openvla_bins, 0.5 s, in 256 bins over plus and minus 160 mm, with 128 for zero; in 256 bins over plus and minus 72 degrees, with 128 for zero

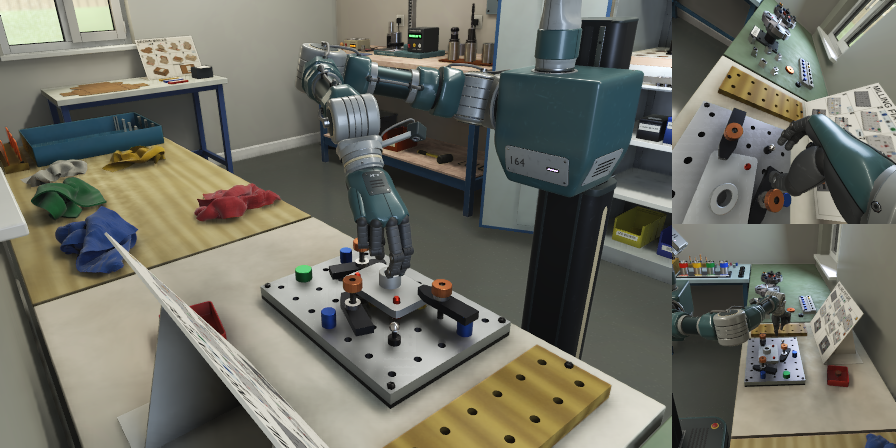R 78 54 770, 3 91 41, 31 38 -87, 41, tips 15 19 125, 24 74 125, 6 75 126, -10 40 66, -22 39 59. Base. Camera 484, -4 -91 -41

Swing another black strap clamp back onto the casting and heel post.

108 131 128 126 50 93 108 128 128 128 128 128 128 128 128 128 128 128 128 128 128 128 128 128 128
